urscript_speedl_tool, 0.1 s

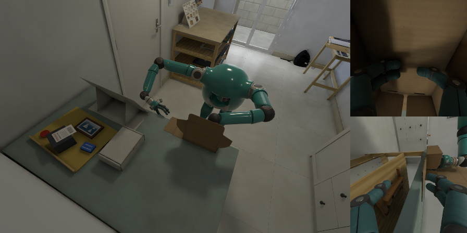R -5 964 846, 75 31 -58, 25 -95 -19, 75, tips 0 -46 146, 12 46 146, -12 45 146. L 240 940 643, -16 98 13, -43 5 -90, 30, tips 0 24 129, 12 -22 130, -12 -23 131. Base. Camera 1794, 5 75 66, 100 -7 0

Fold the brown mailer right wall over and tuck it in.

speedl(in_tool([0.000, -0.112, 0.055, -0.17, -0.01, -0.02]), a=5) # right
rq_move(105) # right
set_thumb([0.000, 0.000, 0.000]) # right
set_index([0.000, 0.000, 0.000]) # right
set_middle([0.000, 0.000, 0.000]) # right
speedl(in_tool([-0.004, 0.001, -0.001, 0.00, 0.00, 0.00]), a=5) # left
rq_move(175) # left
set_thumb([0.000, 0.000, 0.000]) # left
set_index([0.000, 0.000, 0.000]) # left
set_middle([0.000, 0.000, 0.000]) # left
set_base([0.000, 0.000, 0.00])
